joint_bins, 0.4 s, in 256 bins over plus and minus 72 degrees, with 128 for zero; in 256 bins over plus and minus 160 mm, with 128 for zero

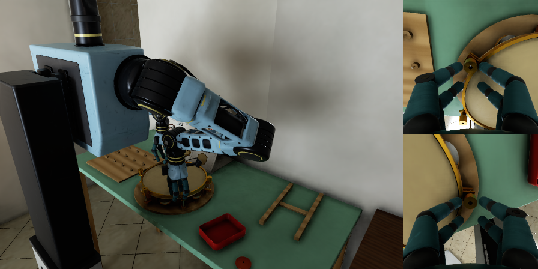R joints 55 27 -103 114 -131 79 32, 278 -42 79, 0 0 -100, -45 -89 0, 25, tips 18 -21 131, 19 20 131, -19 20 131, -19 -20 131. L joints 65 48 -99 99 -113 66 -26, 423 206 81, 0 0 -100, 12 -99 0, 24, tips 19 20 131, 19 -20 131, -19 -20 131, -19 20 131. Torso joints 862. Base. Camera -268 -658 651, 68 62 -38, 67 -74 0

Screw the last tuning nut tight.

144 129 113 131 134 116 50 56 128 128 128 128 128 128 128 128 128 128 128 128 121 124 139 123 125 133 211 55 128 128 128 128 128 128 128 128 128 128 128 128 128 128 128 128
